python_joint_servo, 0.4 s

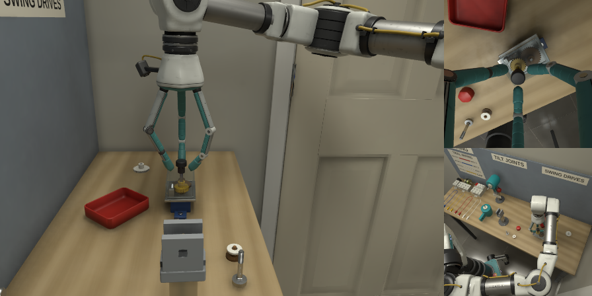R joints 97 25 -83 84 -89 98 -10, 564 -15 104, 0 0 -100, -35 -94 0, 32, tips 0 -23 200, 19 11 200, -19 11 200. Torso joints 286. Base. Camera 174 432 361, 52 -78 -36, -82 -56 3
arm.servo_j([1.691, 0.430, -1.450, 1.462, -1.559, 1.706, -0.177])
arm.gripper.move(0.032)
arm.move_thumb(0.000, -0.023, 0.200)
arm.move_index(0.019, 0.011, 0.200)
arm.move_middle(-0.019, 0.011, 0.200)
torso.move(0.286)
base.move(0.000, 0.000, 0.000)

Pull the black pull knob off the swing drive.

arm.servo_j([1.692, 0.429, -1.450, 1.460, -1.558, 1.706, -0.178])
arm.gripper.move(0.016)
arm.move_thumb(0.000, -0.014, 0.199)
arm.move_index(0.012, 0.006, 0.200)
arm.move_middle(-0.011, 0.007, 0.200)
